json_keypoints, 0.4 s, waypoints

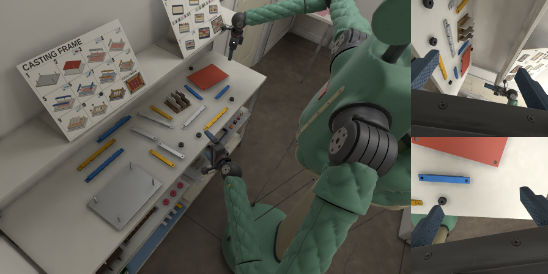R 563 -677 1051, 0 0 -100, 0 -100 0, 110. L 505 35 1039, 66 -70 -27, 19 -19 96, 110. Base. Camera 400 794 2027, 10 -62 -78, -95 -29 12
{"right": {"points": [563.5, -676.6, 1170.8, 563.3, -612.1, 1050.5, 563.2, -742.1, 1051.1]}, "left": {"points": [425.5, 119.4, 1071.3, 517.2, 23.1, 1102.0, 492.6, 47.5, 976.7]}, "base": [0.0, 0.0, 0.000]}

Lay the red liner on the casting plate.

{"right": {"points": [566.0, -684.4, 1164.7, 565.6, -619.0, 1044.9, 565.5, -749.0, 1044.5]}, "left": {"points": [427.8, 112.4, 1071.9, 519.6, 15.8, 1101.1, 494.3, 41.5, 976.2]}, "base": [16.5, -67.5, -0.145]}
